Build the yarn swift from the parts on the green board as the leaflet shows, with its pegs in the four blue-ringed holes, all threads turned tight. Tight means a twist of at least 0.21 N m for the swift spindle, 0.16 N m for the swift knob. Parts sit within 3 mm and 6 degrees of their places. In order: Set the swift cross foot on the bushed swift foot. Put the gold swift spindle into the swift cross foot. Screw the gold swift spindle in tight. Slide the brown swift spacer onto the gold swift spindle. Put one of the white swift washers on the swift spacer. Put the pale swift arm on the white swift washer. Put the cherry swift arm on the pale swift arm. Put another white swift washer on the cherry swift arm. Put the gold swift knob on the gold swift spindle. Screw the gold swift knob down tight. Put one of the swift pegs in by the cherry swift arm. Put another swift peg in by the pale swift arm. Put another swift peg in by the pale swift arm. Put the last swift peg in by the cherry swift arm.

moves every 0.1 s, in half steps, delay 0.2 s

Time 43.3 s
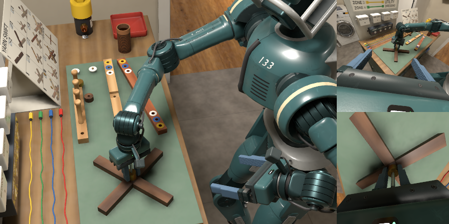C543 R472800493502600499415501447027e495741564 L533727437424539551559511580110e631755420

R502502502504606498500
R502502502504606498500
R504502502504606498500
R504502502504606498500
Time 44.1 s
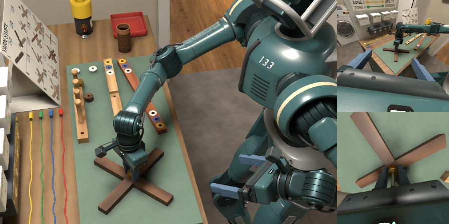C543 R472800493501600500445500584027e497747563 L533727437424539551559511580110e631755420

R504502500502606498500
R504502498502608498500
R504502498502606498500
R504502498502606498500
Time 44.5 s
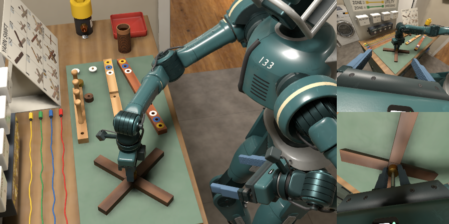C543 R472800493501600501520499598027e498750562 L533727437424539551559511580110e631755420

R504500496502606498500e515518486
R502500496502604498500
R502502498502606498500
R500500498502606498500
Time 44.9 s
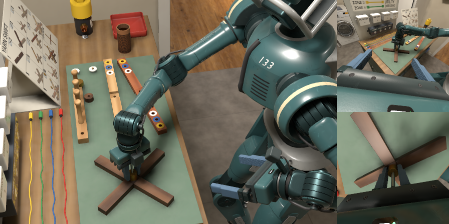C543 R473800493502600500583498556027e501753561 L533727437424539551559511580110e631755420

R500500498502600498500
R500500498502566500500
hold
hold
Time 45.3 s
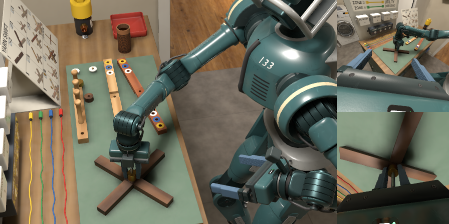C543 R473800493502600501599498487027e503756559 L533727437424539551559511580110e631755420

hold
R500500500500500498510
R500500500500500498508
hold
hold
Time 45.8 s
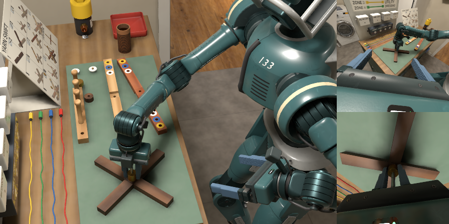C543 R473800493502600501598498483029e503757559 L533727437424539551559511580110e631755420

R500500500500476500500
R500500500500436500500
R500500500500406500500
R500500500498394500500
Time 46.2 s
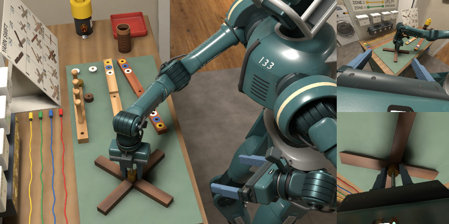C543 R473800493503600501599497489035e503756559 L533727437424539551559511580110e631755420

R500500500498392500500e493490507
R500500500498392500500
R500500500500394500500
R500500500500394500500
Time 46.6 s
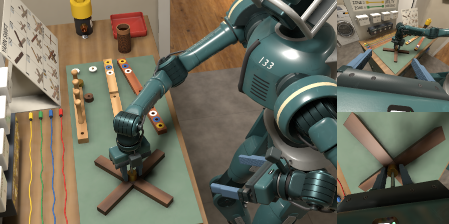C543 R472800493502600501582498558035e501753561 L533727437424539551559511580110e631755420

R500500500500394498500
R500500500498394498500
R500500500498392498500
R500500500498392500500
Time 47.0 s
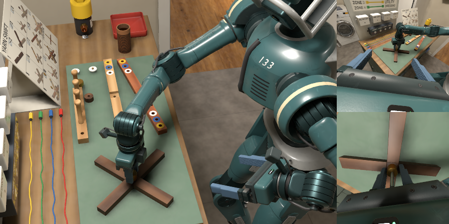C543 R472800493502600501518498598035e499750561 L533727437424539551559511580110e631754421

R500500500498394500500
R500500500498394500500e494492503
R500500500498392498500
R500500500500394498500
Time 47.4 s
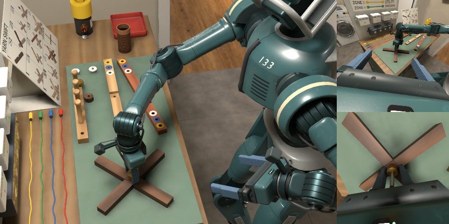C543 R472800493502600501444501583035e497746563 L533727437424539551559511580110e631754421

R500500500500394500500
R502500500498394500500
R500500500498394500500
R500498500498394498500
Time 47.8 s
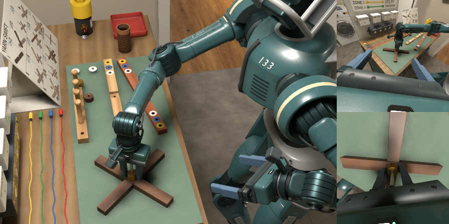C543 R473800493503600501402502519035e496744563 L533727437424539551559511580110e631755420

R500500500498392498500
R500500500498394500500e498496500
R500500500500394500500
R500500500500392498500
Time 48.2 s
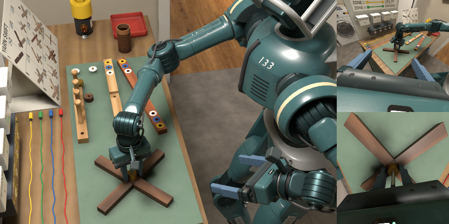C543 R473800493503600501416503445035e495741563 L533727437424539551559511580110e631755420

R500500500498392498500
R500500502498392500500
R500500500498394500500
R500500500500394500500
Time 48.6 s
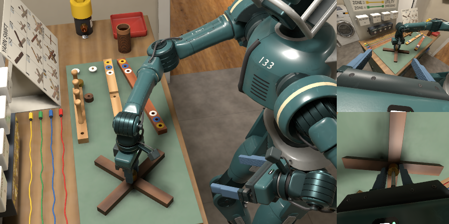C543 R473800493503600501479502402035e494740563 L533727437424539551559511580110e631755420

R500500500500394498500
R500500500498394498500
R500500500498416500500
R500500500500458500500
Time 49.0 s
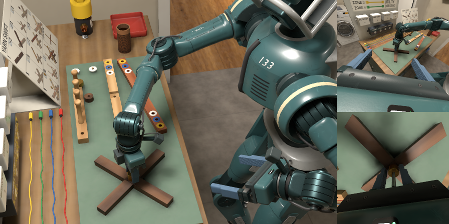C543 R473800493502600501554500416035e494738563 L533727437424539551559511580110e631755420

hold
R500500500500500500500
hold
R500500502500500500465
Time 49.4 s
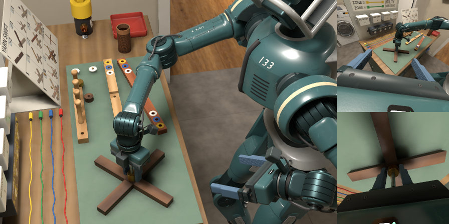C543 R473800493503600501581499442035e494737563 L533727437424539551559511580110e631755420

R500500500
hold
hold
R498500500500524500500e502510500
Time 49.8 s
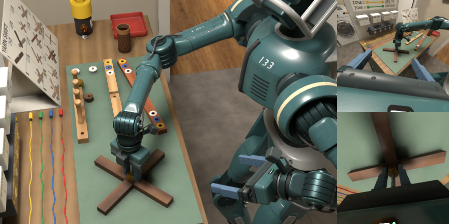C543 R473800493503600501581498442028e494737563 L533727437424539551559511580110e631755420

R498500500500566500500
R498502500502596502500
R498502500502604502500
R500502500502606500500
